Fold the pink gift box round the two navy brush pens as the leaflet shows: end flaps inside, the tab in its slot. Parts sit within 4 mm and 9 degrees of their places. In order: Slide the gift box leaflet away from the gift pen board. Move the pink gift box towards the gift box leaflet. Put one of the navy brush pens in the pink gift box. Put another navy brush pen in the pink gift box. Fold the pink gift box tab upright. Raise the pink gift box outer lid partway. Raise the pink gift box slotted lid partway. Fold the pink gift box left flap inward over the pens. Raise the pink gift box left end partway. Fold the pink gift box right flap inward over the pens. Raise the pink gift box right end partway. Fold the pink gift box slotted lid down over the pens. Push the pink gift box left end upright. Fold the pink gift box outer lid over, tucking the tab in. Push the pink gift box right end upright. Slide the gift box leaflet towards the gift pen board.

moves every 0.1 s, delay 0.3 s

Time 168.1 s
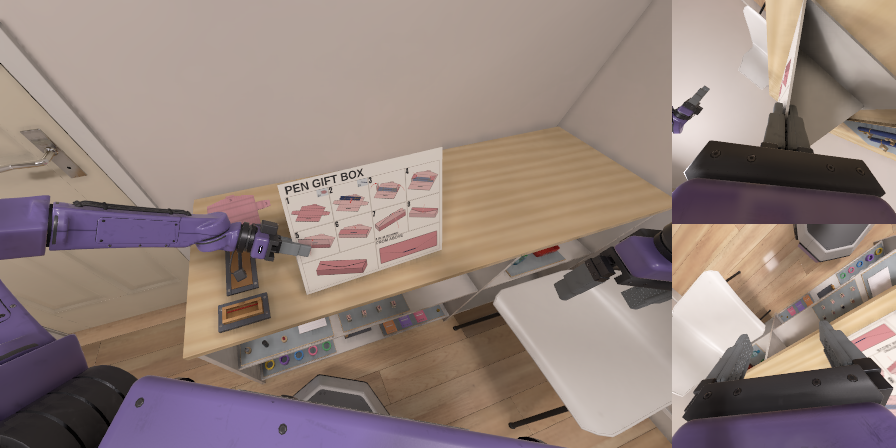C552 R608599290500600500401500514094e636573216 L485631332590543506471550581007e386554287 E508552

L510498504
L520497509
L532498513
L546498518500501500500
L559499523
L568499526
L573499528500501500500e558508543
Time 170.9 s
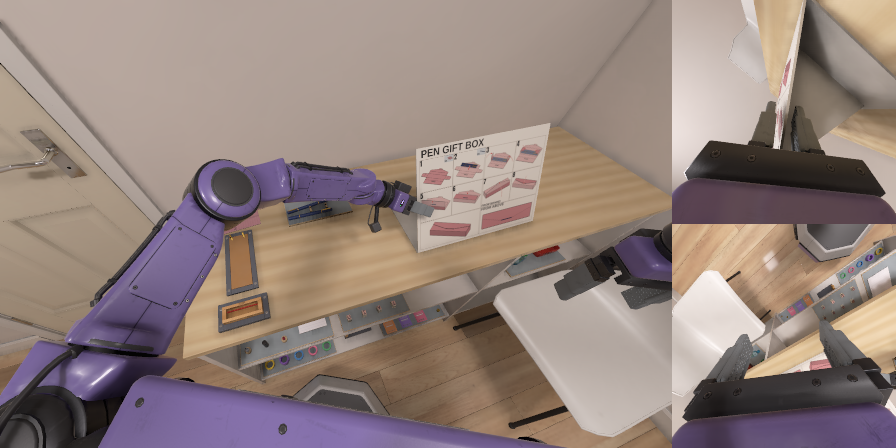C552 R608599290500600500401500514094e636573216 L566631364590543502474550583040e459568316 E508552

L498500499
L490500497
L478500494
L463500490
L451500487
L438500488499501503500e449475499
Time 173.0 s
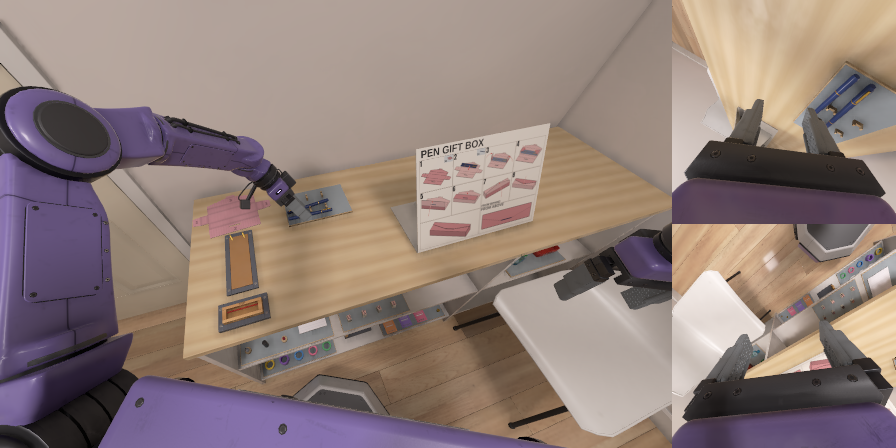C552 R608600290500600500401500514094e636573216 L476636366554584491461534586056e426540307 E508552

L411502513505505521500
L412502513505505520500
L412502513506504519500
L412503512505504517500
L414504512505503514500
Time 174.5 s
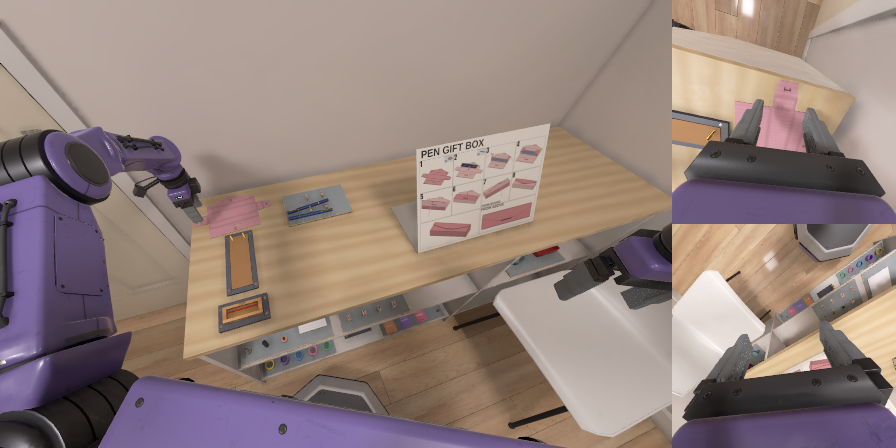C552 R608600290500600500401500514094e636573216 L392651377500600499463501593056e414552309 E508552

L499510501
L498519501500499500500
L498525500
L498523500
L499516500
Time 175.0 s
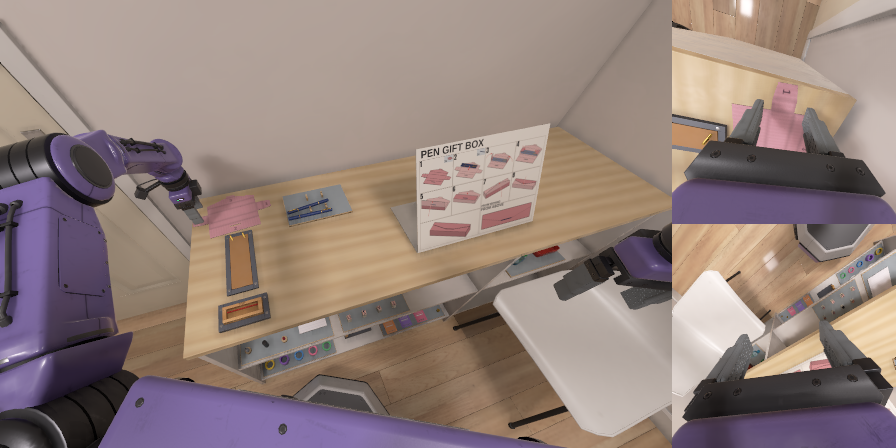C552 R608600290500600500401500514094e636573216 L392653377500600500463500593056e414553309 E508552

L500508500
hold
hold
hold
L500501500500500500496
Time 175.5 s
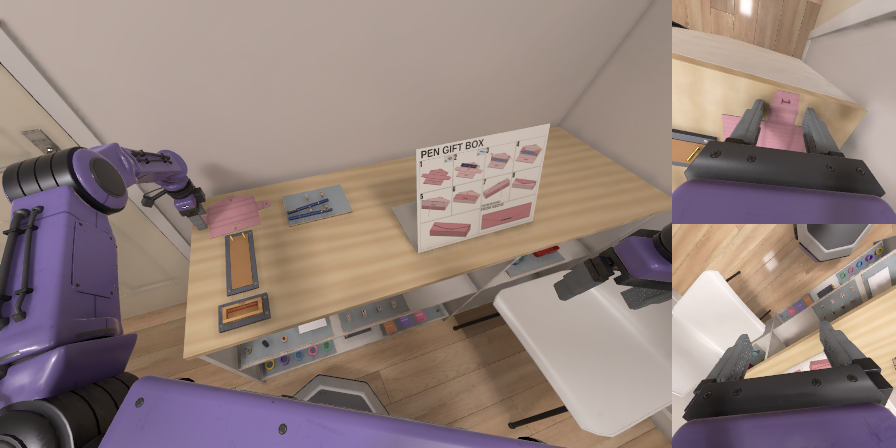C552 R608600290500600500401500514094e636573216 L391660378500600500462500593055e414559311 E508552

hold
L500501500500500500496
hold
L500501500500500500496
hold
L499502500500500500496
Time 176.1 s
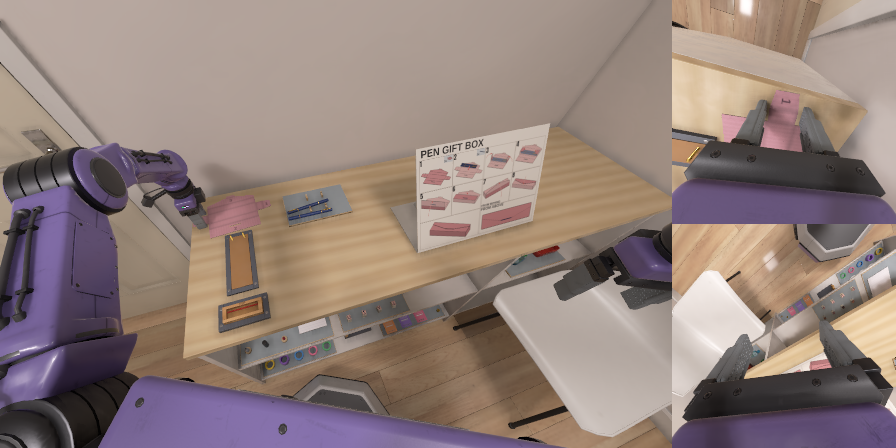C552 R608600290500600500401500514094e636573216 L391660378500600500462500593047e414559311 E508552

hold
L499501500500500500496
hold
hold
L500501500
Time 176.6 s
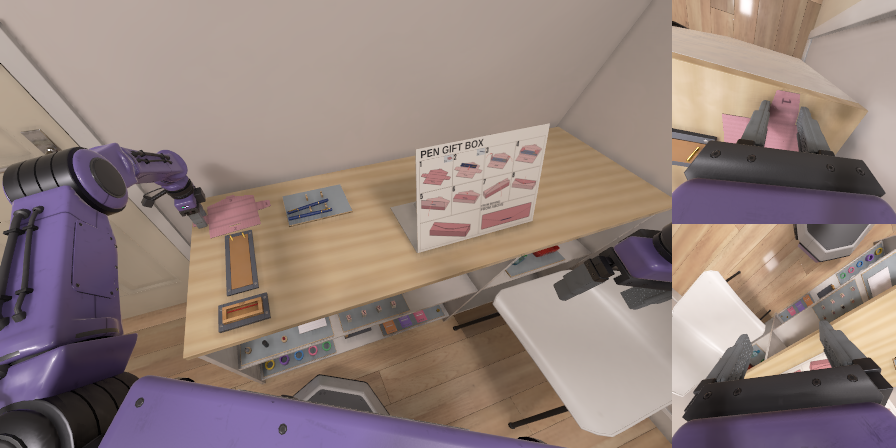C552 R608600290500600500401500514094e635573216 L391660378500600500462500593039e414559311 E508552

L500498500500500500496
L500491500
L500481500
L500471500
L501465500
L500464500
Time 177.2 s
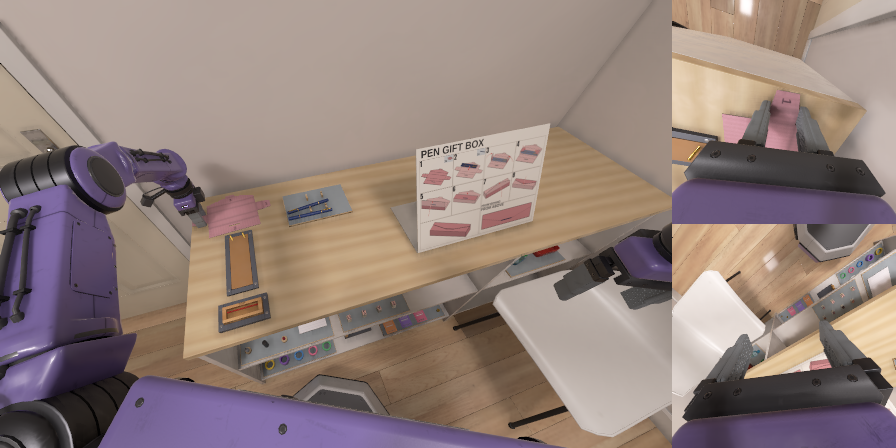C552 R608600290500600500401500514094e636573216 L391659377500600500462500593038e414558310 E508552

L500471499
L500482500
L500492500
L500498500
hold
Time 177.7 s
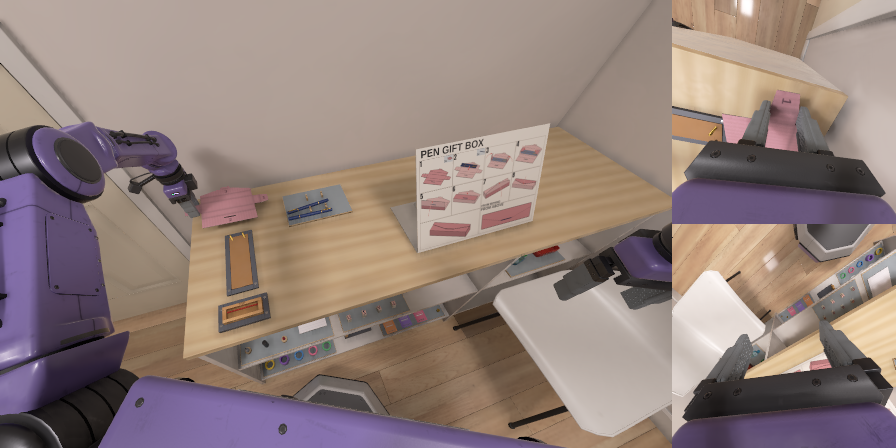C552 R608600290500600500401500514094e636573216 L391646377500600500462500593038e414550308 E508552

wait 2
Le490502496
Le481504492
Le475507489
Le474509489
Le474512489
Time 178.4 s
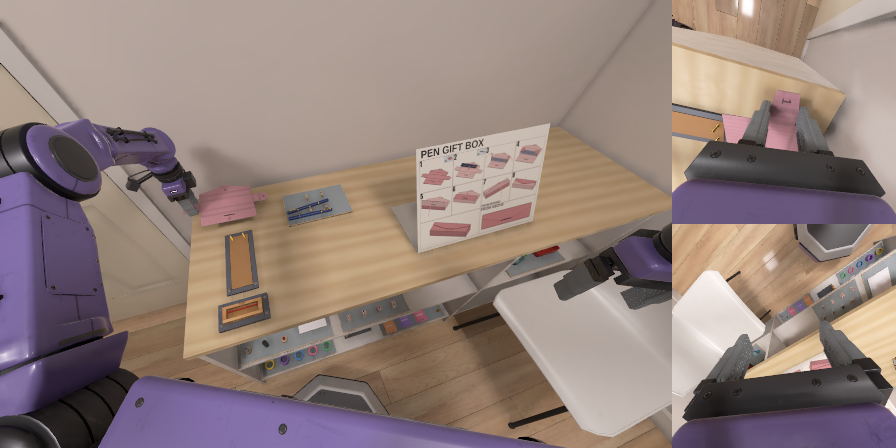C552 R608600290500600500401500514094e636573216 L391644377500600500462500593038e413549307 E508552

L504497498e479506489
L511493493e486495488
L523489487e493482487
L535488479
L546491472
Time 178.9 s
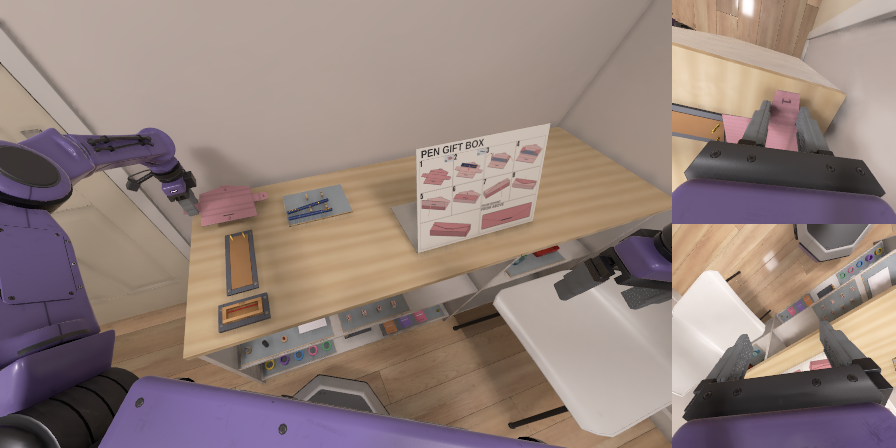C552 R608599290500600500401500514094e636573216 L392644377500600500462500593038e403552303 E508552

L554495466500501500500
L558499463499502500500
L560501462
L561501462499502499500
L561501462499502499500
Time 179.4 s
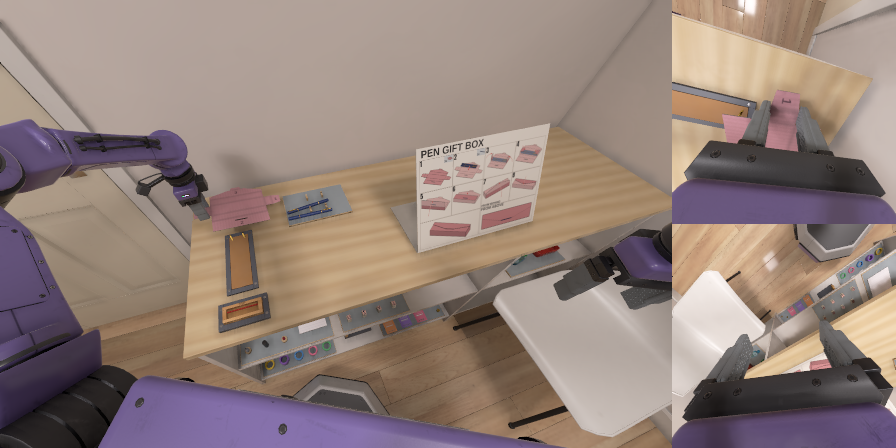C552 R608600290500600500401500514094e636573216 L406641369500600501462499593038e403542297 E508552

L561501461499502499500
L561502461499502499500e527479497
L561502462500502500500e530481498
L561502462500502500500
L561501462500502500500
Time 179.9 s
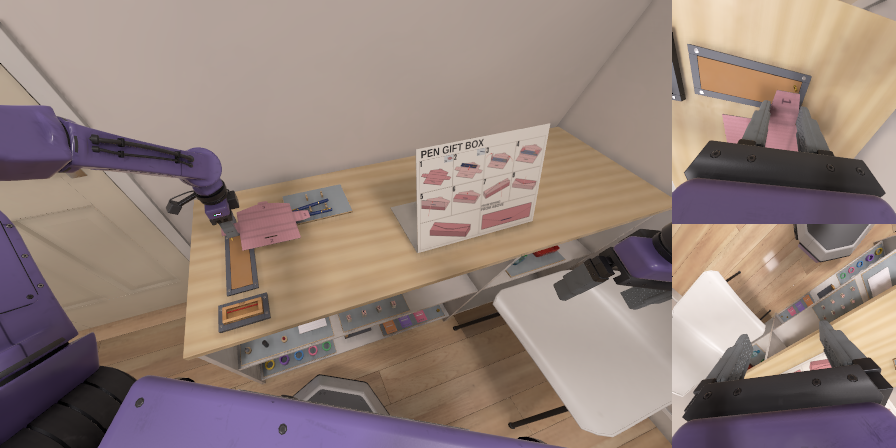C552 R608600290500600500401500514094e636573216 L431641354500600500465500594038e411530294 E508552

L561501462499502499500
L561501462499502499500
L561502462499502499500e538491499
L561502462e540493498
L561502462500502499500e542495497
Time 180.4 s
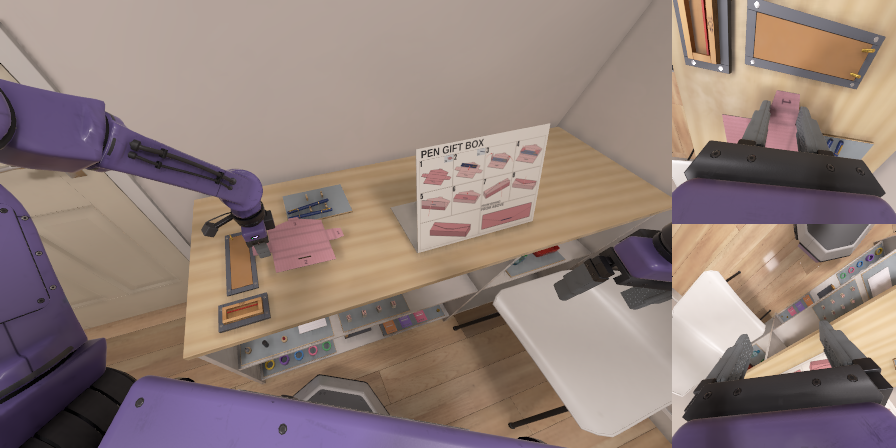C552 R608600290500600500401500514094e636573216 L456642338499600501468499595038e426522293 E508552

L559507463e546498498
L556517465
L545529473
L529539483
L514541492
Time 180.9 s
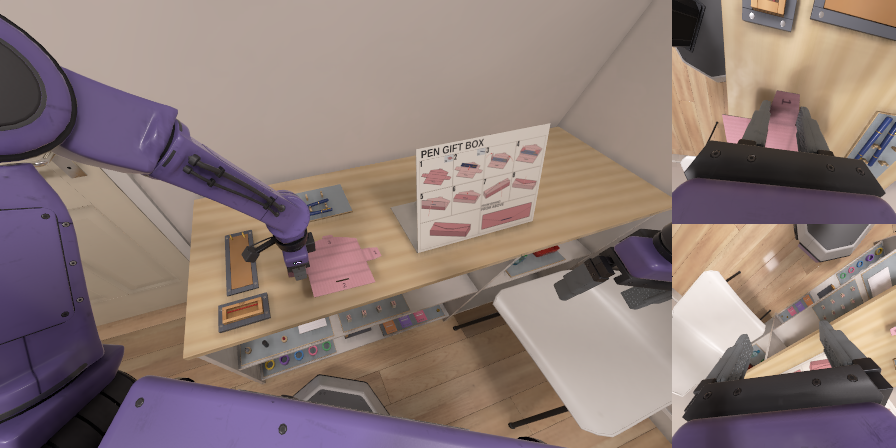C552 R608600290500600500401500514094e636573216 L481643323500600501470499595038e444519292 E508552

L505535498
L501524500
L500512500500500500500
hold
hold
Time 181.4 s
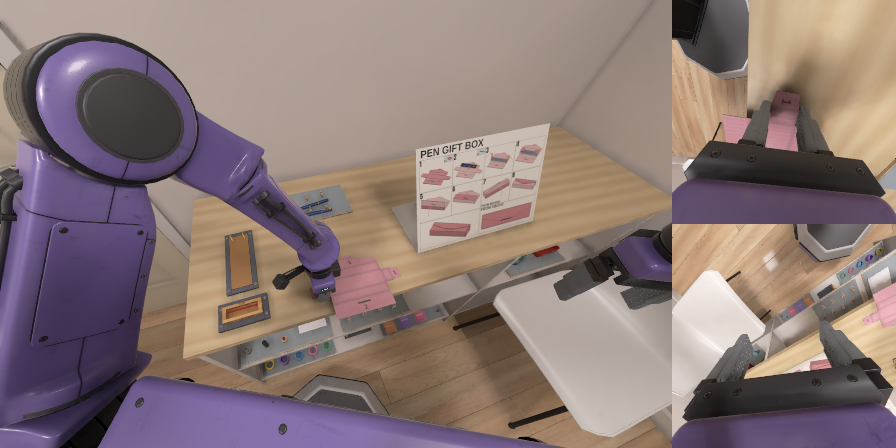C552 R608600290500600500401500514094e635573216 L493656315500600500470500595038e461526296 E508552

hold
R500500500500500500468 L499500501500500500512
hold
hold
L500500500
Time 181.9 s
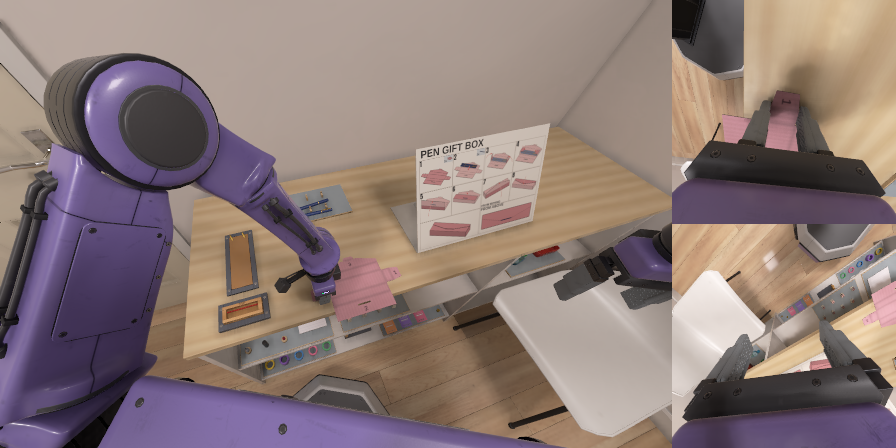C552 R608600290500600500401500514094e636573216 L493660315500600500470500595038e463528297 E508552

R498501501 L500498500
R493505505500499500500 L500489500500498500500
R485512510500497500500 L500477501500494500500
R475520517500489500500 L499465507500481500500
R467527523500479500500 L497460515500468500500
R461532528500467500500 L494468527500456500500
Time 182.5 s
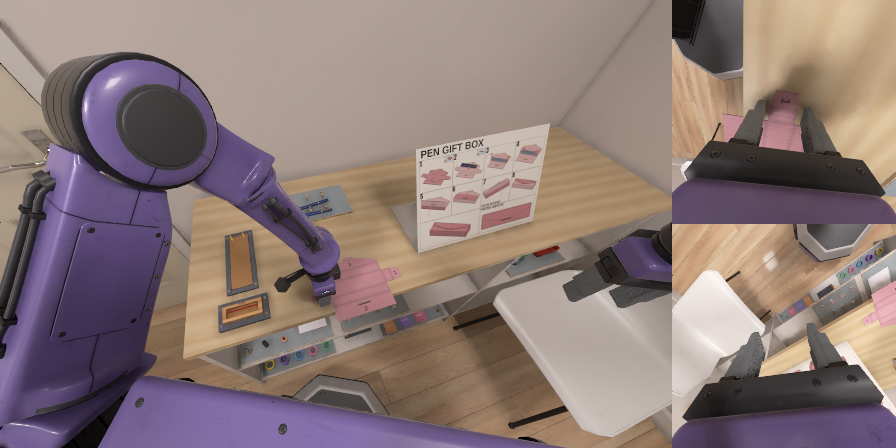C552 R608600290500600500401500513062e636573216 L493659316500600500470500595050e462528297 E508552

R457535530500459500500 L493480537500451500500
R457536531500454500500 L492491542499449500500
R458535530501452500500 L492497543499449500500
R460533529501452501500e494509547 L492499542500449500500
R461531527501452501500e491513546 L492500540501449500500e508508504
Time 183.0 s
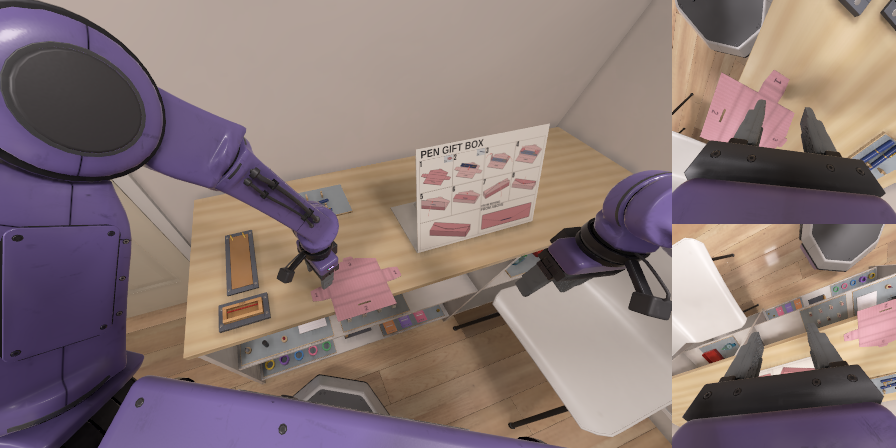C552 R595611300500600499402500482062e637573230 L492646323500600501432499573050e458521292 E508552

R462531527501452501500 L492500539501448500500e511512508
R461531527501452501500 L492500539500448500500
R461532528501452501500 L493500538500448500500
R460533528501452500500e479522544 L493500538500449500500
R458535530501451500500e474526545 L493500537501449500500
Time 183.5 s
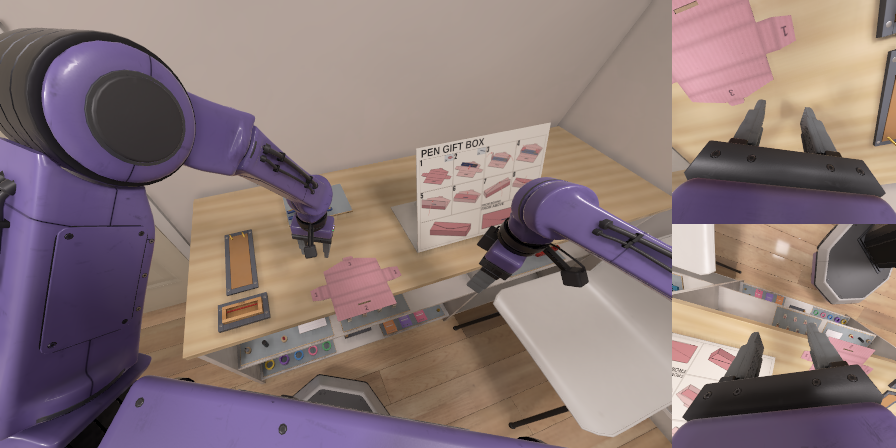C552 R579624311500600499435500424062e634576249 L488644340500600500400500508050e461524294 E508552

R456536530501453500500e470530544 L493500537501449500500e505518513
R457536530500458500500e467530540 L493499538501449500500e503519514
R459533528501465500500 L493500539501449500500e497521517
R466527524501476501500 L492500540500449500500e499523517
R474521518501487501500 L492500541500448500500e501527517
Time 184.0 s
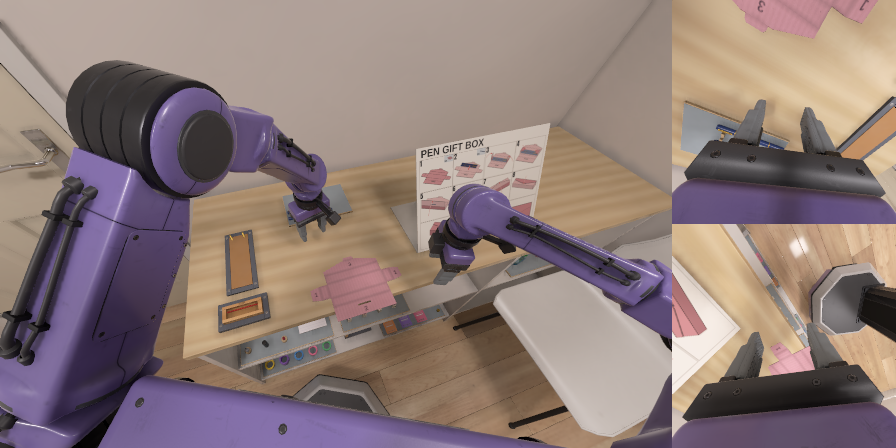C552 R562638323500600499497499400062e625585268 L485645356500600500421500438050e466531298 E508552

R484513511 L491499543501448500500
R492507506 L492500546501448500500
L491501549501450500500
L491504550501453500500
L492512540501466500500
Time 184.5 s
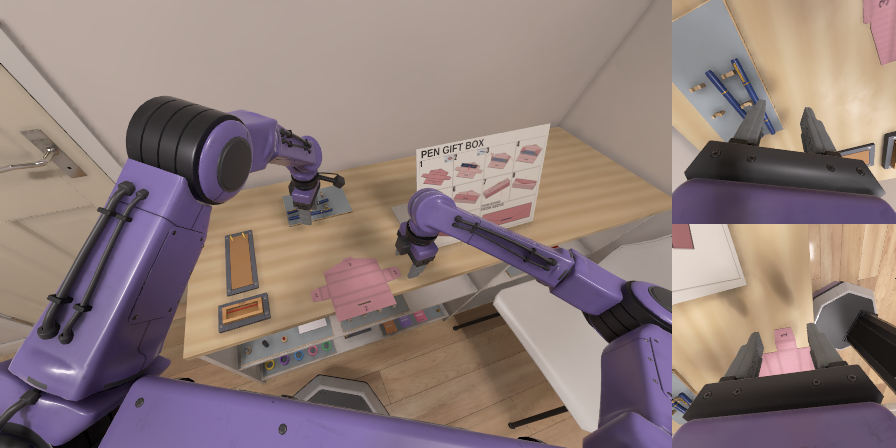C552 R549649332500600499530499405062e614594279 L482645372500600499484499401050e466542306 E508552

L494518526501480500500
L496516513
hold
hold
hold
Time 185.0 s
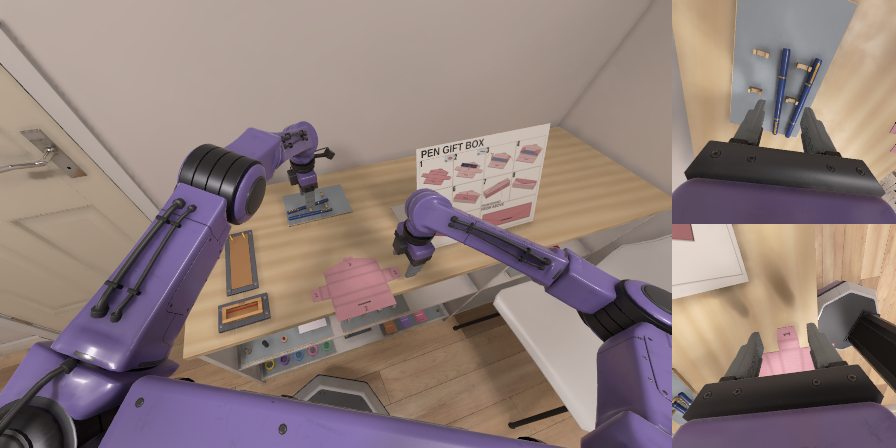C552 R548650332500600500530500405062e613594279 L479648390500600499541500409050e464561313 E508552

hold
L507502503500500500496
L514504506
L520511508500500500496
L519516508
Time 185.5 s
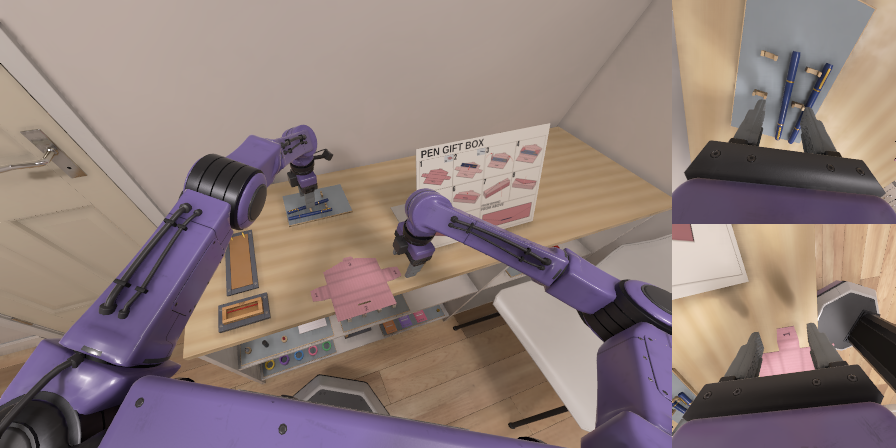C552 R548650333500600500530500405062e613594279 L478650391500600500543500410050e463564314 E508552

L512519506500500500496e493564499
L505518502e491558497
L500513500500500500496e493539495
Le496518497
L500502499500501500496
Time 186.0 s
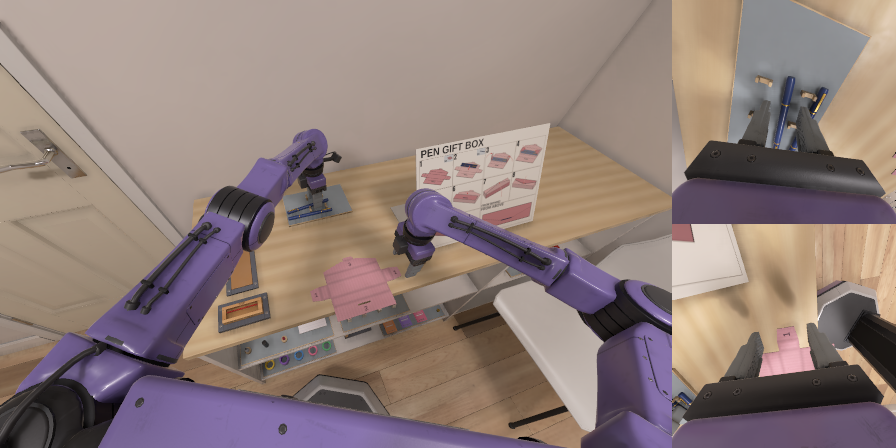C552 R548650333500600500530500405062e613594279 L485655394500600500543500410038e463580315 E508552

hold
hold
hold
L500500500500500500494
hold
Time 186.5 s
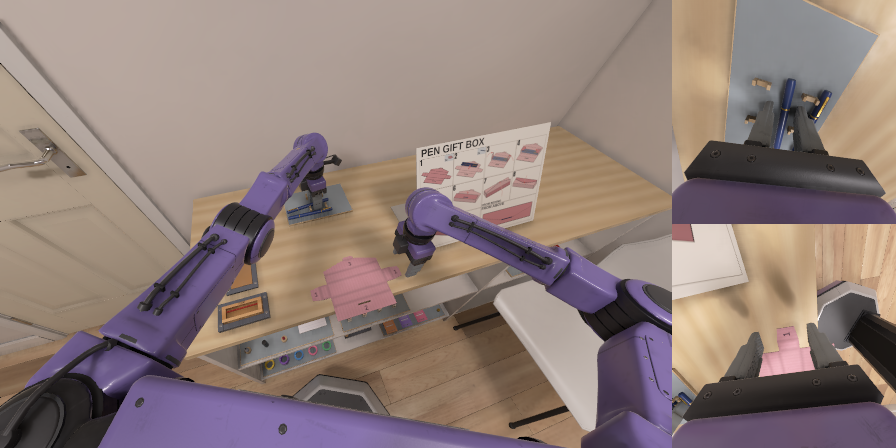C552 R548649333500600500530500405062e613594279 L485657394500600500542500409030e461590314 E508552

L500499500501500500494
Le500502500
L500500500500500500494
Le502492500
L500500499500500500496
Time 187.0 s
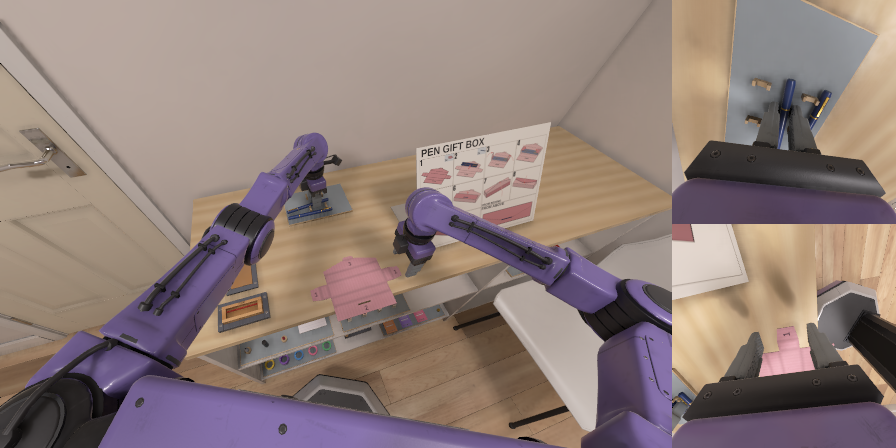C552 R548649333500600500530500405062e613594279 L485656394500600500542500409018e461590314 E508552

L500500500e500504501
hold
hold
L501496500500500500497
L502488501e506476504
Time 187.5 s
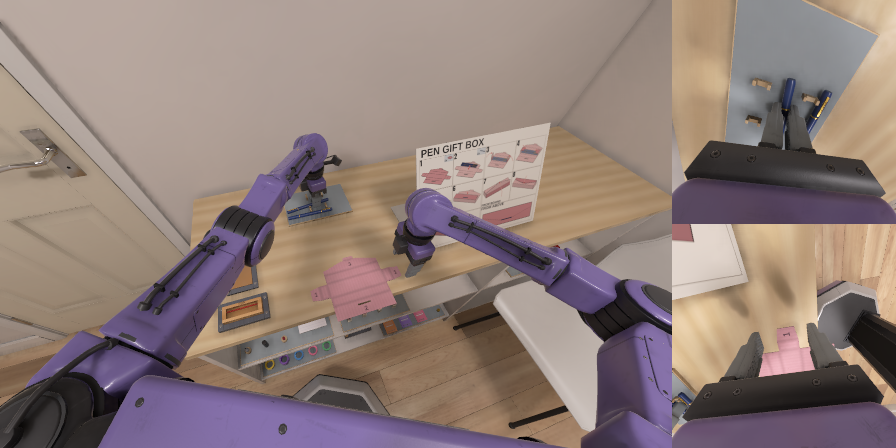C552 R548650333500600500530500405062e613594279 L484657394500600500542500409010e461591314 E508552

L503478499500505500500e510446504
L503470493500514500500e514426500
L505467484500525500500
L509473472500536500500
L512482462500543500500
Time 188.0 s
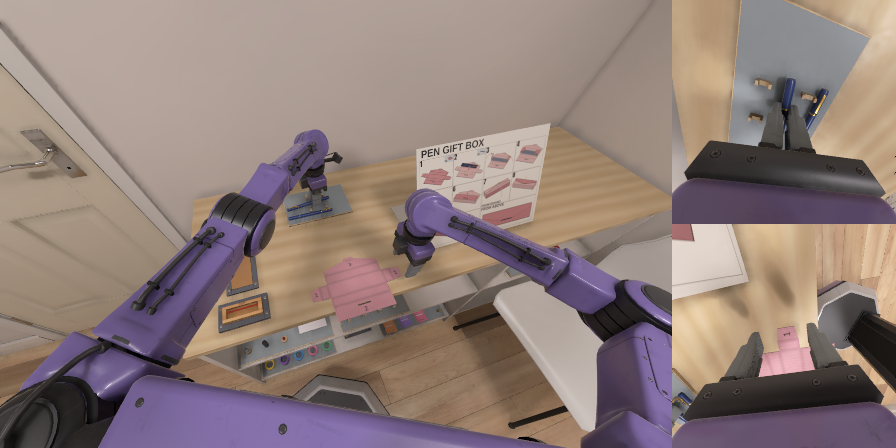C552 R548650332500600500530500405062e613594279 L485653394500600500540500408010e463584315 E508552

L513492456499547500500e504443483
L513497455499548500500e497453485
L514500457499549500500e494463487
L514500459499549500500e495469488
L513500461499549500500
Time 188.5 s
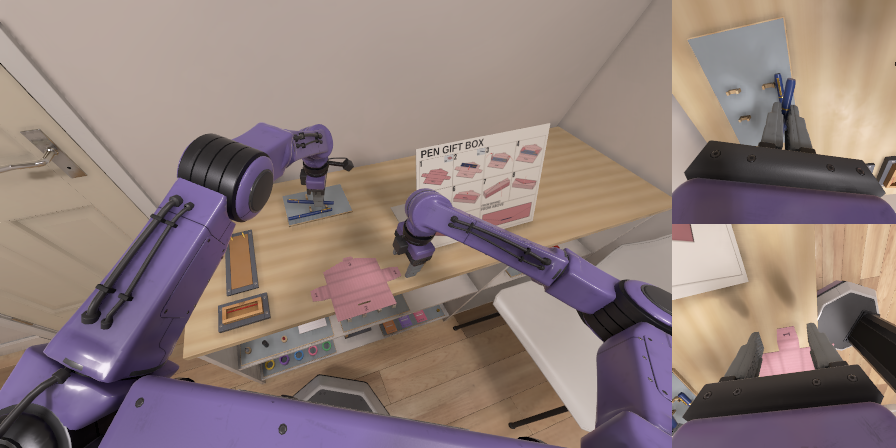C552 R548650333500600500530500405062e613594279 L489645382500600501487501401010e468554310 E508552

L513500462499549500500
L512500462499549500500
L512500463499549500500
L511500463500549500500
L512500464500549500500
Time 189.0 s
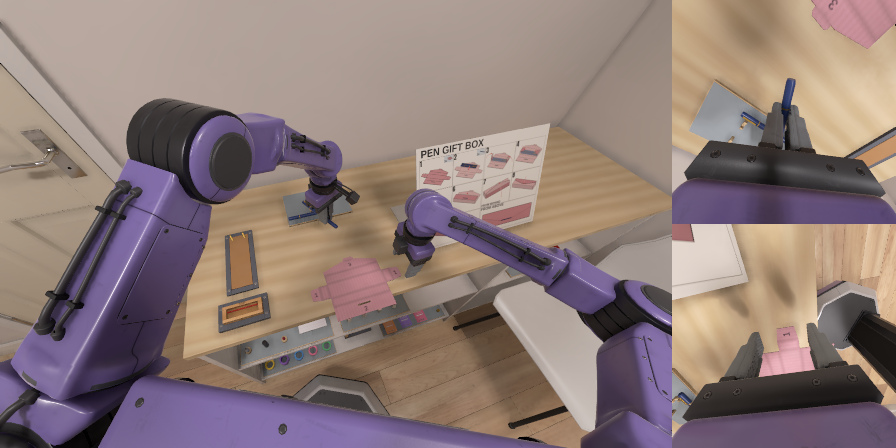C552 R548650333500600500530500405062e613594279 L495645366500600500426500433010e466540305 E508552

L512500464500549500500
L512500463499549500500
L512500462499549501500e489490496
L513500462500549500500
L513500461500549500500
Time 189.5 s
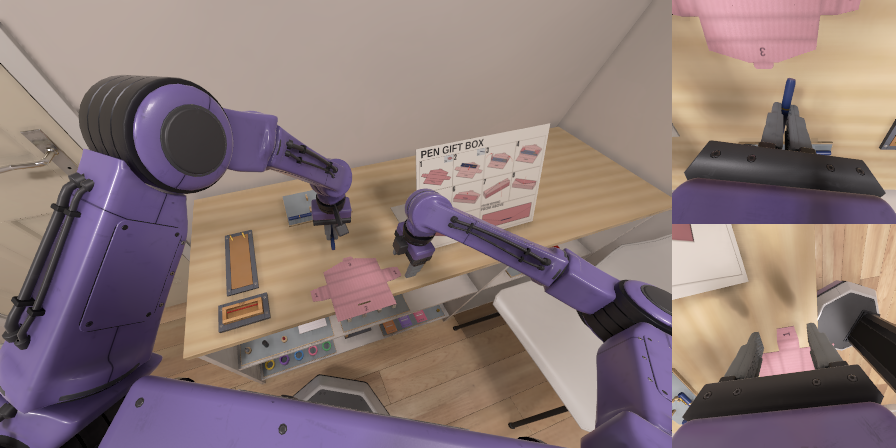C552 R548650333500600500530500405062e613594279 L500645351500600501400500497010e463533301 E508552

L514500459500548500500
L514500457500548500500
L515502455500548500500
L514509455499547500500
L513517460499542500500
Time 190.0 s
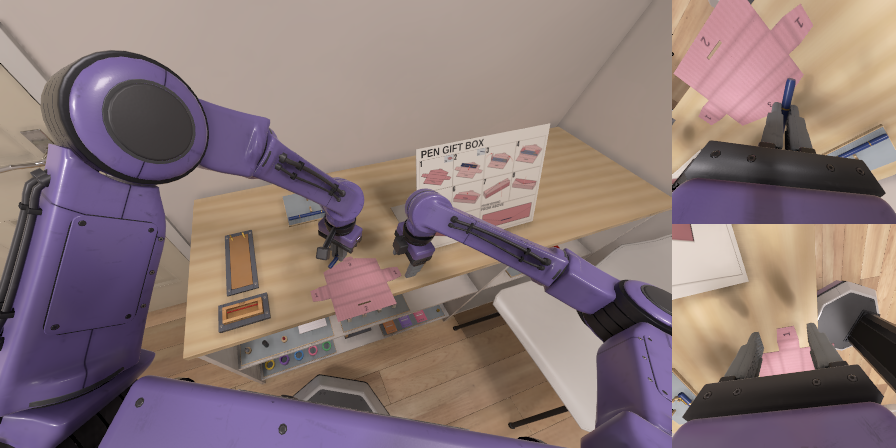C552 R548650333500600500530500405062e613594279 L505645334500600501422500562010e460529299 E508552

L509524472499528500500
L505526485
L502519495500505500500
L500510499
hold
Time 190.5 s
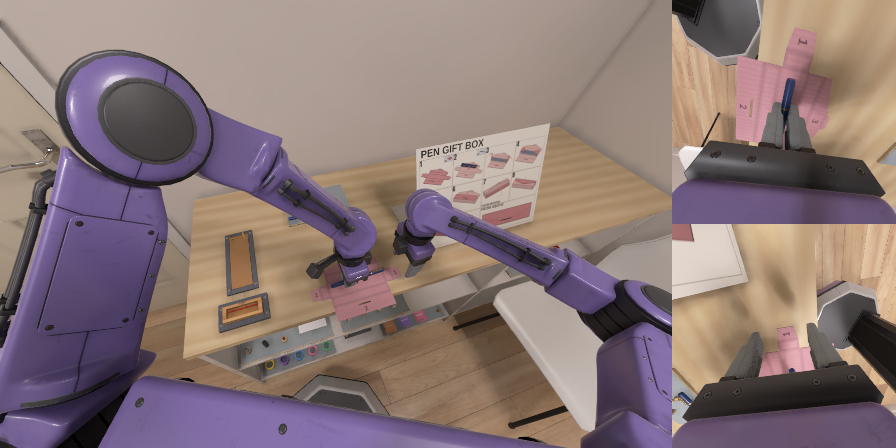C552 R548650333500600500530500405062e613594279 L510650319500600500468500595010e461529299 E508552

hold
hold
L500501500
L500505500e500505503
L500510500
L500513501
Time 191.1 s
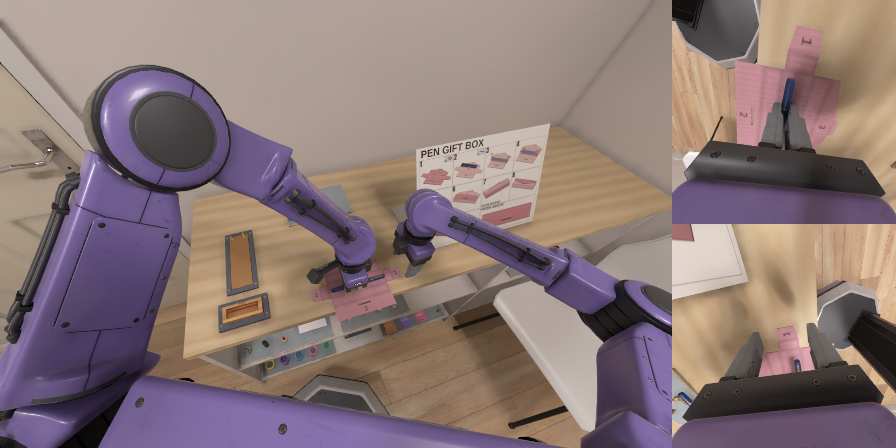C552 R548650333500600500530500405062e613594279 L511654318500600500471500596010e464532300 E508552

L500513501
L500509500
hold
hold
hold
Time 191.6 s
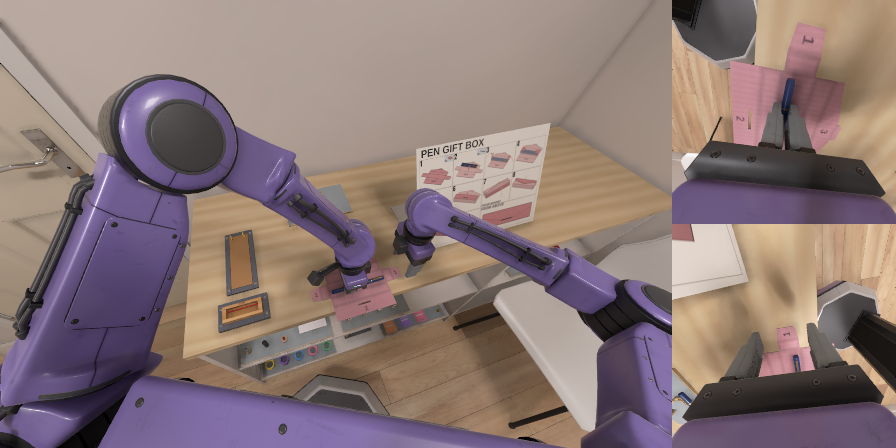C552 R548650333500600500530500405062e613594279 L511658318500600500470500596010e465534301 E508552

hold
L500500500500500500518
hold
hold
hold
L499494500
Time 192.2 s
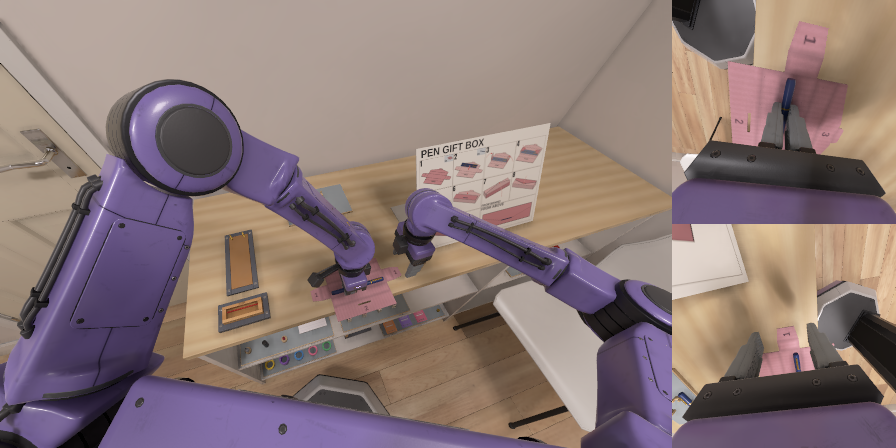C552 R548650333500600500530500405062e613594279 L511659318500600500470500596015e466535301 E508552

L499483500
L497471505
L494461513
L487462529
L478473548
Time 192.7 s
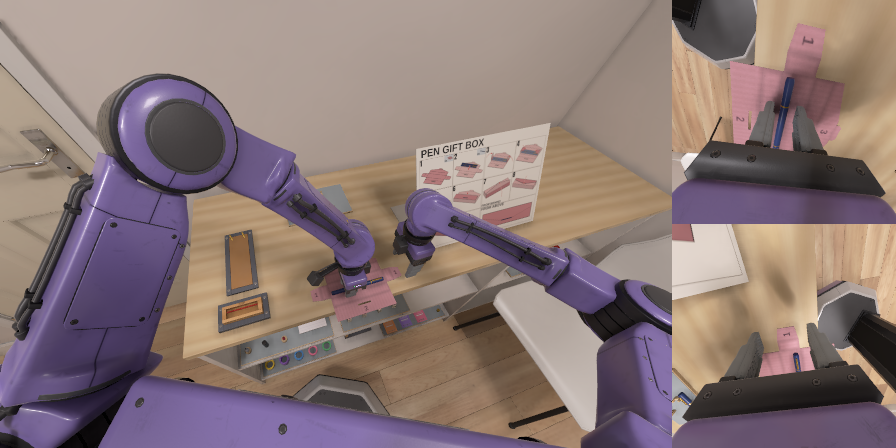C552 R548650333500600500530500405062e613594279 L510656318500600500470500596028e465534301 E508552

L471487563
L467496571e467523523
L465499574
L464500574
L464500574
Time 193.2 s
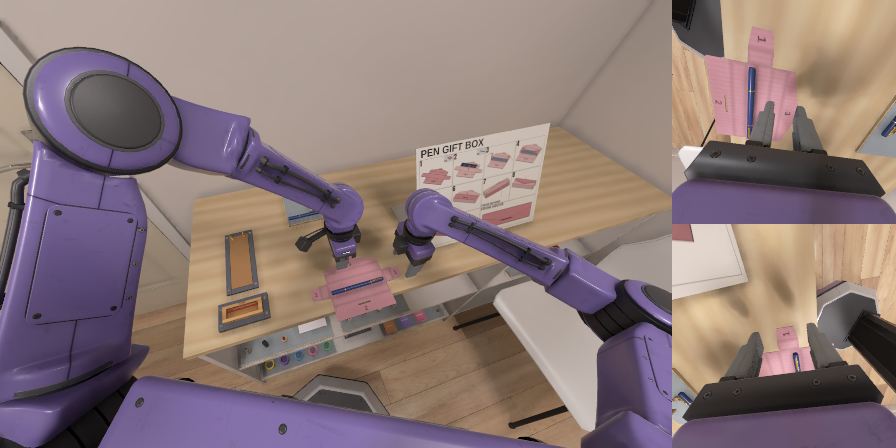C552 R548650333500600500530500405062e613594279 L503644334501600500471500596028e452530302 E508552

L465500574
L467501571
L470503565
L476508552
L484515535
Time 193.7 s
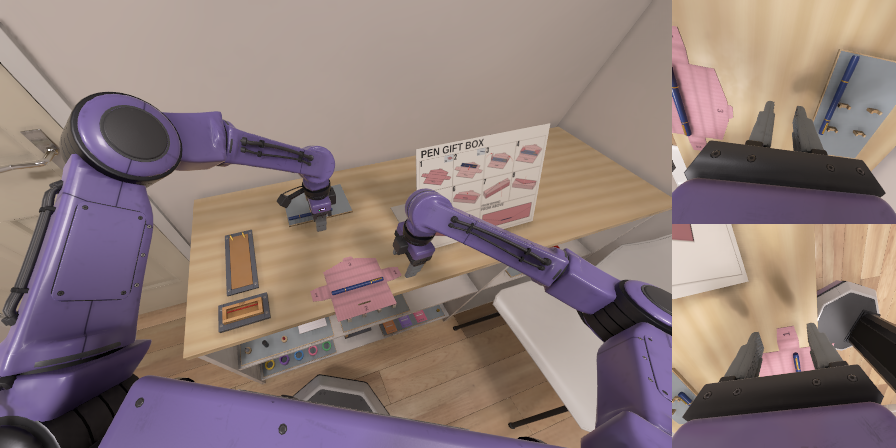C552 R548650333500600500530500405062e613594279 L489644365500600499471501596028e442543311 E508552

L492517519
L498513508
hold
hold
L500500500
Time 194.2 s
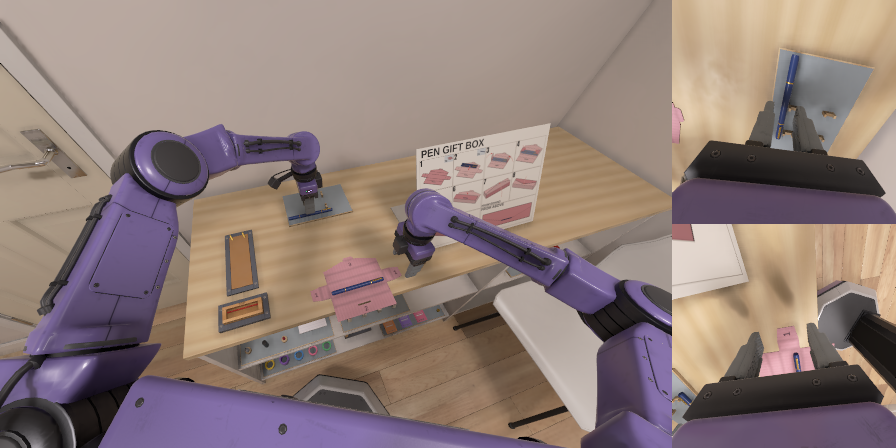C552 R548650333500600500530500405062e613594279 L480649382500600499471501596028e443557316 E508552

hold
L499500500
L494501498
L489504496
L486511495
L487517495e490505501
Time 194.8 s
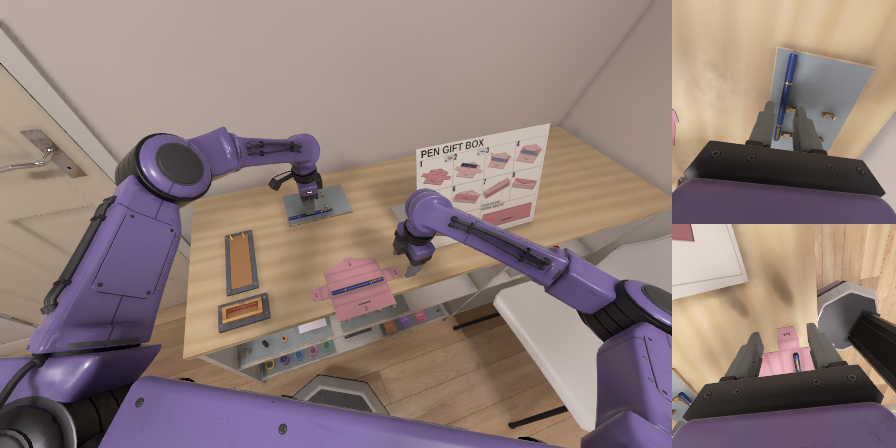C552 R548650333500600500530500405062e613594279 L480650382500600500471500596028e443558316 E508552

L492519497500501500500e494509502
L496517498e498510503
L499511499e500507502
hold
hold
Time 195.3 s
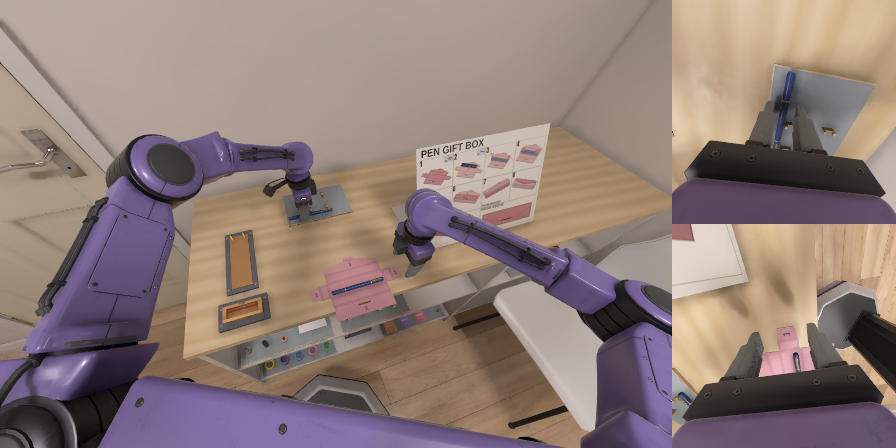C552 R548650333500600500530500405062e613594279 L476655381500600500471500596028e440559316 E508552

hold
L500500500500500500494
hold
hold
L500500500500500500494
hold
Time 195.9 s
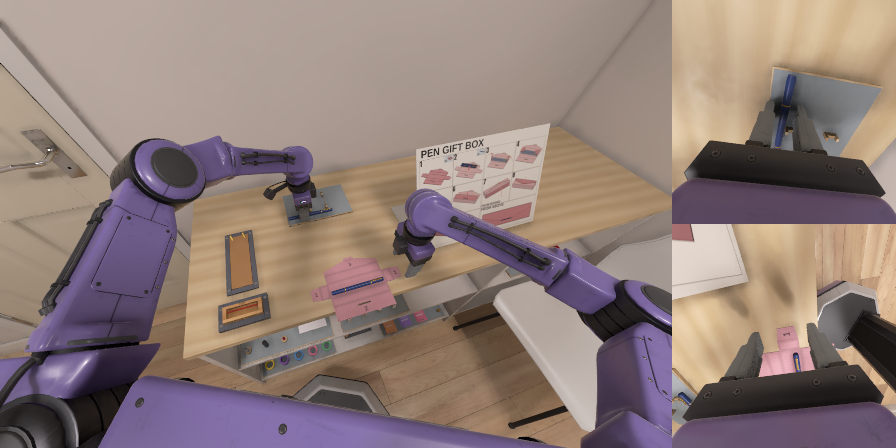C552 R548650333500600500530500405062e613594279 L476657381500600500471500596027e440561317 E508552

L500500500500500500494
hold
L500500500500500500497
hold
L500500500500500500497
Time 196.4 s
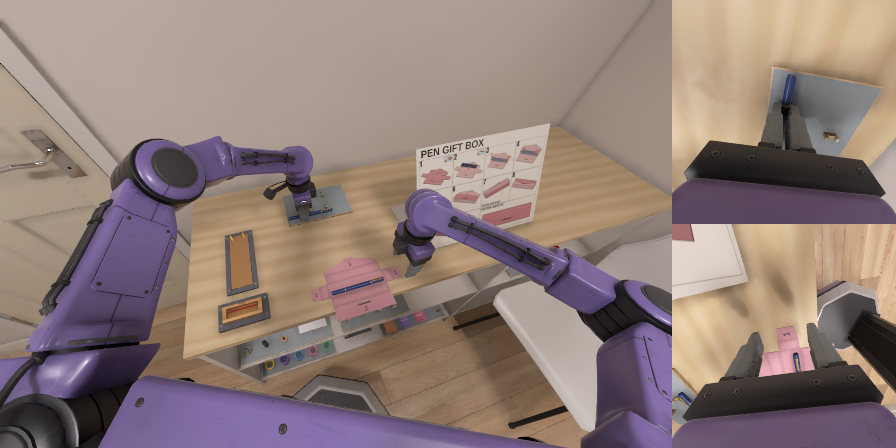C552 R548650333500600500530500405062e613594279 L476657381500600500471500596011e440561317 E508552

L500499500500500500497
L500491500
L501482498
L504470493
L509464484
L520470467
L530481450
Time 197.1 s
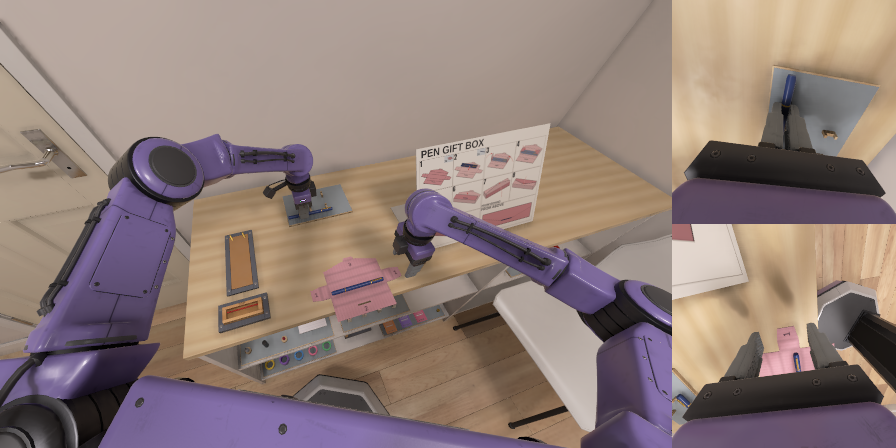C552 R548650333500600500530500405062e613594279 L476655380500600500471500596010e440559316 E508552

L538492437e508463484
L541497432e514467484
L542499430e519470484
L542500429e524473483
L542500429499499500500e529475482
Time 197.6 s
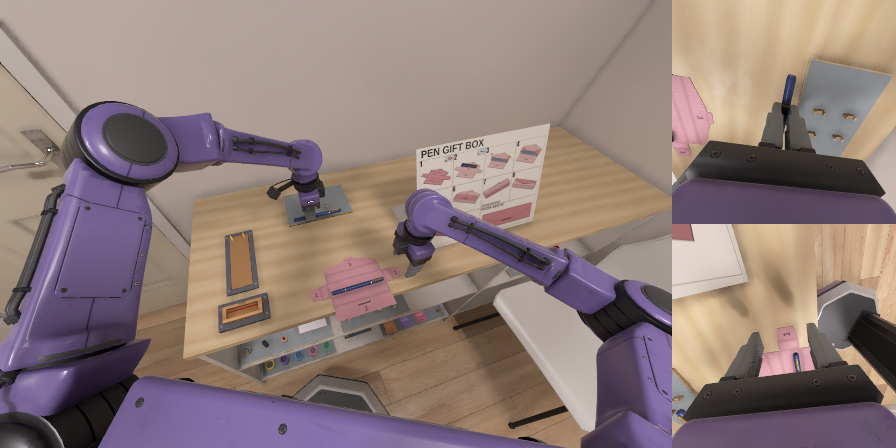C552 R548650333500600500530500405062e613594279 L484645367500600501471499596010e440544312 E508552

L541502431e532479482
L537508438e534486485
L531516448e533495489
L520524466e528505497
L510527482e520511503
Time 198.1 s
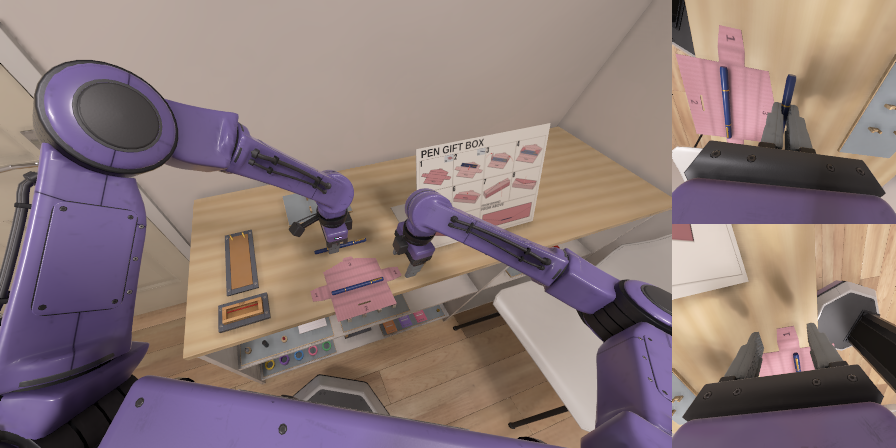C552 R548650333500600500530500405062e613594279 L502644338500600501471499596010e450533304 E508552

L503521494e511511505
Le505507503
hold
hold
hold
